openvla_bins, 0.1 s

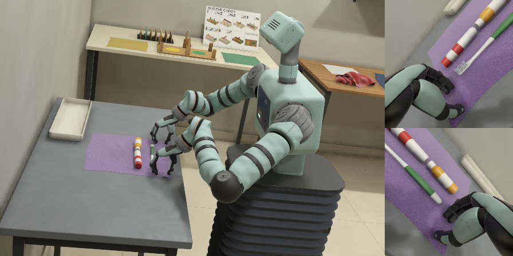R -120 51 1911, -16 91 39, -98 -12 -13, 26, tips 13 21 104, 18 60 105, 4 59 105. L -101 149 1687, -16 91 39, 98 12 14, 31, tips 13 -18 104, 17 -61 105, 4 -61 105. Base. Camera 811, 16 -91 -38

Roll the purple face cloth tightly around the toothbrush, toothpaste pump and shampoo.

130 128 128 128 128 128 62 128 130 128 128 125 128 128 125 128 130 128 128 128 128 128 75 128 127 128 128 130 128 127 129 128 128 128 128
